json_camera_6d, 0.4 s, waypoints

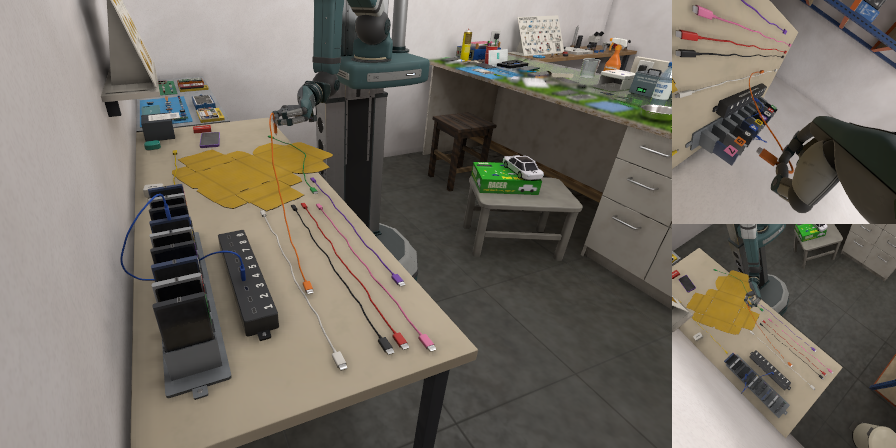R -162 -265 1065, -89 36 -28, 43 46 -78, 0, tips 17 39 107, 19 52 109, 6 45 62. Base. Camera 556, 0 -86 -51
{"arm": {"position": [-0.162, -0.265, 1.065], "rotation": [0.156, 0.812, 0.562, 0.426, 0.458, -0.780], "gripper": 0.000, "thumb": [0.017, 0.039, 0.107], "index": [0.019, 0.052, 0.109], "middle": [0.006, 0.045, 0.062]}, "base": [0.000, 0.000, 0.000]}

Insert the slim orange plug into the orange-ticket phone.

{"arm": {"position": [-0.163, -0.267, 1.066], "rotation": [0.156, 0.813, 0.561, 0.425, 0.457, -0.781], "gripper": 0.000, "thumb": [0.019, 0.054, 0.097], "index": [0.022, 0.037, 0.097], "middle": [0.006, 0.045, 0.062]}, "base": [0.000, 0.000, -0.003]}
